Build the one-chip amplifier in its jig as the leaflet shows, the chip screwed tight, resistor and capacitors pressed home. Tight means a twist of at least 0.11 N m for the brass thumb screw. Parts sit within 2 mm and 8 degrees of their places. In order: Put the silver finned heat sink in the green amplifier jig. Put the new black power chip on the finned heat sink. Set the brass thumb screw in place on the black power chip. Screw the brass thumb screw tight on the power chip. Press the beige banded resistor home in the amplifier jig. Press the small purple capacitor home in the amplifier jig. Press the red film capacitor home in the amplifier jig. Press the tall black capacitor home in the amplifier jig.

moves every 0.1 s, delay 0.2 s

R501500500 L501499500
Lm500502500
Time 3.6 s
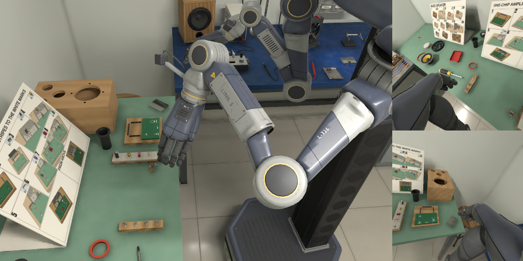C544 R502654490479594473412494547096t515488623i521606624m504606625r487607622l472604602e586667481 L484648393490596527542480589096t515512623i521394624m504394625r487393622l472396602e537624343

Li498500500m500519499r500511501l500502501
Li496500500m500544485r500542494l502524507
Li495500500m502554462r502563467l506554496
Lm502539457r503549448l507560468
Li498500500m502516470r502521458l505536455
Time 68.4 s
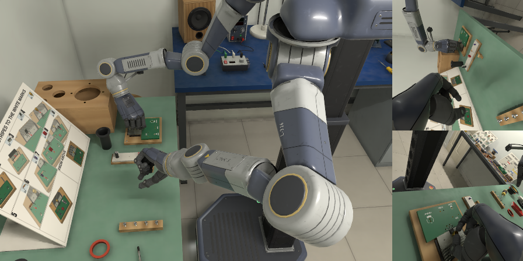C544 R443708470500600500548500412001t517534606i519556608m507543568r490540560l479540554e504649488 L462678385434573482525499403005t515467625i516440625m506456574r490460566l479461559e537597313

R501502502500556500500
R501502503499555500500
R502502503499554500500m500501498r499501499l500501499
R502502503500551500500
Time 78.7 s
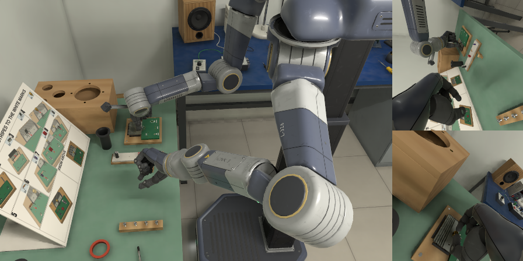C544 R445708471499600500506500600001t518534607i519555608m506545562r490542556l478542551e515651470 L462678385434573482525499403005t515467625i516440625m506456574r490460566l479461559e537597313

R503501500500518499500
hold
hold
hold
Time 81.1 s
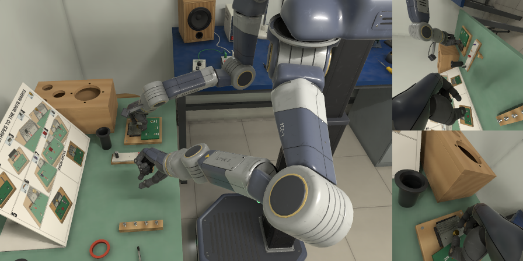C544 R444709471501600500419501558008t518530607i518564608m506543574r490541566l478539559e538658489 L462678385434573482525499403005t515467625i516440625m506456574r490460566l479461559e537597313

R499500500499458501500
R499500501499461501500
R499500501499463500500
R500500501500463500500
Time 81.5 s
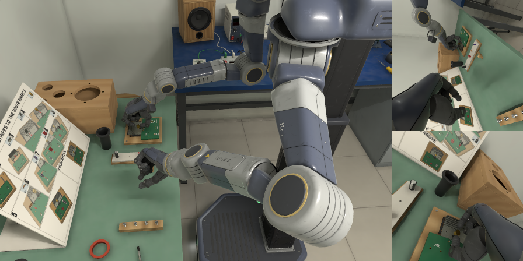C544 R444709471500600500400500497008t518530607i518564608m506543574r490541566l478539559e545658493 L462678385434573482525499403005t515467625i516440625m506456574r490460566l479461559e537597313

R500499501500463501500
R500499501500462501500
R500499499499459500500
R500500499499453500500
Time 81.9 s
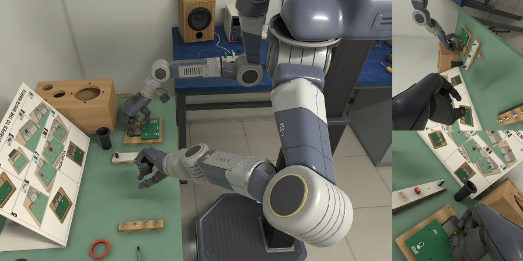C544 R443709471500600501417500445008t518530607i518564608m506543574r490541566l478539559e540658490 L462678385434573482525499403005t515467625i516440625m506456574r490460566l479461559e537597313

R500500499500449500500
R501499499500446500500e445489492
R502499500500444500500
R502499500500444500500
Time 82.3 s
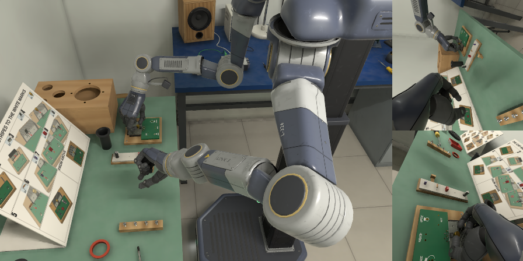C544 R443709470500600500476500403008t518530607i518564608m506543574r490541566l478539559e521656486 L462678385434573482525499403005t515467625i516440625m506456574r490460566l479461559e537597313

R502499501501444500500
R503499501501444500500
R503499501501447500500
R503499502500454499500
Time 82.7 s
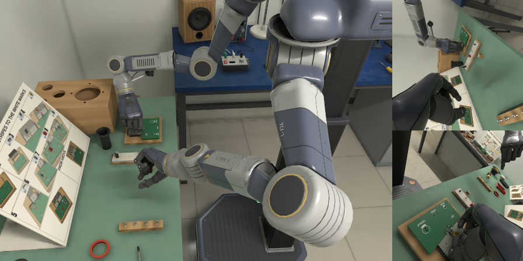C544 R444709469499600500557500418008t518530607i518564608m506543574r490541566l478539559e500647487 L462678385434573482525499403005t515467625i516440625m506456574r490460566l479461559e537597313

R502499502500465499500
R502499501500481500500
hold
hold
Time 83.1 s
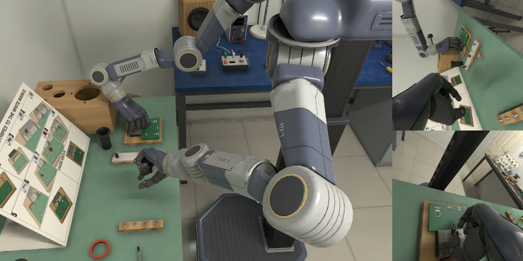C544 R444708470500600500590500457008t518530607i518564608m506543574r490541566l478539559e490640486 L462678385434573482525499403005t515467625i516440625m506456574r490460566l479461559e537597313

R501500501
hold
hold
Rt500504499i501495500
hold
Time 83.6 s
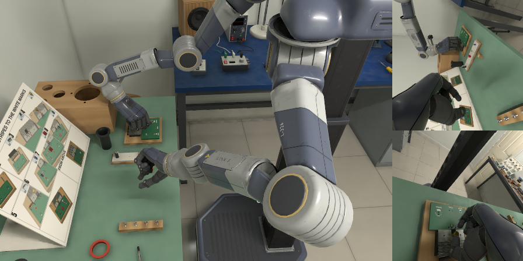C544 R444709470500600500590500457008t518530607i518564608m506543574r490541566l478539559e490640486 L462678385434573482525499403005t515467625i516440625m506456574r490460566l479461559e537597313

R500499501t500504500i501495500
Rt500498500i500495500
Ri500495500
Ri500495500
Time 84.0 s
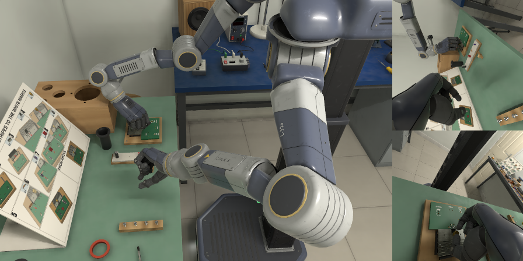C544 R444709470500600500590500457002t518534606i519558608m506543574r490541566l478539559e490639486 L462678385434573482525499403005t515467625i516440625m506456574r490460566l479461559e537597313

Ri501495500
Rt500504499i500497498
R501500501i501497497m500500499r500500499l500500499
Rt501506498i501495497m500500498r500500498l500500498
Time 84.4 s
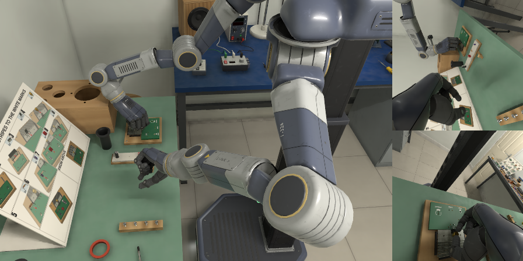C544 R444708470500600500590500457001t517532606i519555608m506543574r490541566l478539559e490639486 L462678385434573482525499403005t515467625i516440625m506456574r490460566l479461559e537597313

R501500501500504500500i501493497m500500497r500500497
R501501501500519500500t500505497i501492496l501501498
R501501500500535500500t501506497m500500498
R500501500500547500500i502491495r500500499
R500501501500553500500t501507496m500500499l500500499
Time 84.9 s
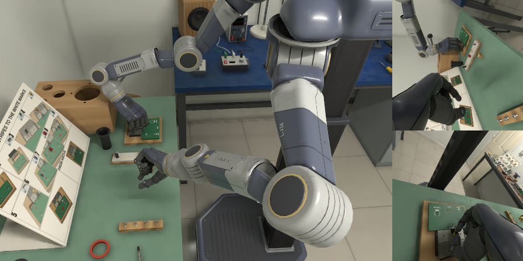C544 R444708470500600500581500441001t517533607i519555609m507543571r490541563l479540557e494643487 L462678385434573482525499403005t515467625i516440625m506456574r490460566l479461559e537597313

R500502501499555500500t501508496i502490494m500500499r500500499
R500502502499556500500
R500502502500557500500t501509495i502489493m500500499r500501499l500500499
R500502502500556500500
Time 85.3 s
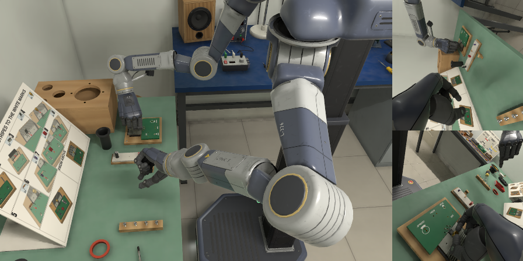C544 R443708470500600500516500401001t517534607i519555609m507543569r490541562l479540556e513653487 L462678385434573482525499403005t515467625i516440625m506456574r490460566l479461559e537597313

R500502502500555500500t502510494i503488492m500500499
R501502502499552500500
R501503503499547500500t502512493i503487491r500500499
R501503502500542500500
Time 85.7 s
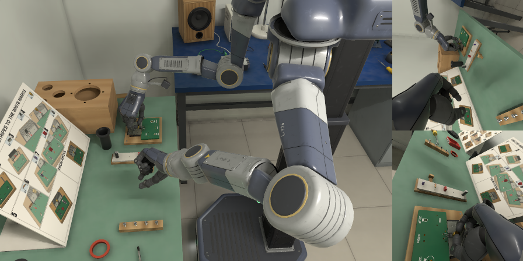C544 R443708470500600500438501421001t517534607i519555609m507543568r490542561l478540555e534658488 L462678385434573482525499403005t515467625i516440625m506456574r490460566l479461559e537597313

R502503502500539500500
R502503502500538501500t502513492i503485490m500501499r500500499l500501499
R502503502500537500500
R502503501500538500500t502515492i503484490m500500498
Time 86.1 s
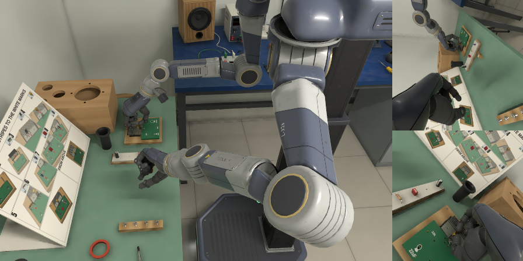C544 R443708471501600500404500472001t517534607i519555608m507544568r490541560l478540555e544658492 L462678385434573482525499403005t515467625i516440625m506456574r490460566l479461559e537597313

R502503501500540500500t503515491i503484489r500500499l501500499
R502503502500542500500
R502503502500547500500t505516490i503483488
R503503502501552499500
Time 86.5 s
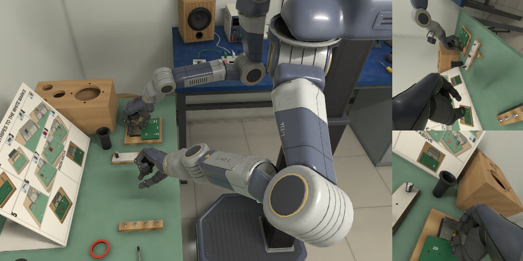C544 R443708471500600499404500529001t515534607i519555609m507544566r490541559l479541554e541658491 L462678385434573482525499403005t515467625i516440625m506456574r490460566l479461559e537597313

R503503501501555499500t505518489i504482487m500501499r500501499e463495467
R503502501500557499500
R503502501500557499500t506519488i504481486l500501499
R503502501500556499500
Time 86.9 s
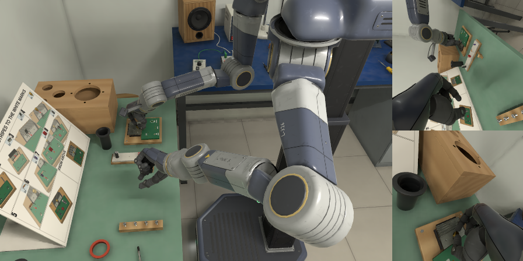C544 R443708471499600500451500587001t515534607i519556609m507544565r490542558l479541553e527656479 L462678385434573482525499403005t515467625i516440625m506456574r490460566l479461559e537597313

R503502500500552499500t508520487i505480485m500500499r499500499
R503502500500545499500
R502502500500530499500t508521486i505479485
R502502500500514499500
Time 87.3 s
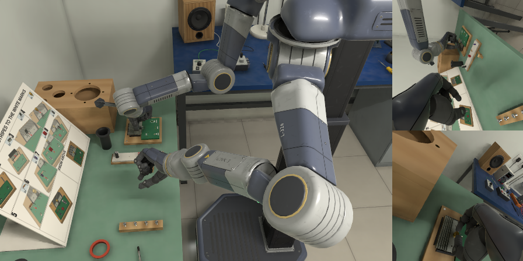C544 R444708471499600500528501596001t513534607i519555609m507545565r490542558l479542552e509647467 L462678385434573482525499403005t515467625i516440625m506456574r490460566l479461559e537597313

R502502500500504500500t508522485i505478484m500500499r500501499l500500499
hold
Rt509522485
Rt505511494i502488493
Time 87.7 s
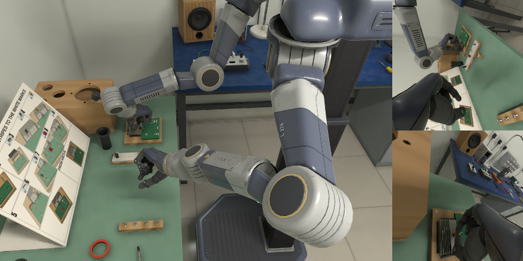C544 R444708471499600500545500589001t513534607i519555609m507545564r490543557l478542552e506645466 L462678385434573482525499403005t515467625i516440625m506456574r490460566l479461559e537597313

Rt500499500i499500500m500500501r500499501l500500501
Rt500498500i500502500
Rt500496500i500503500
Rt500495500i500505500
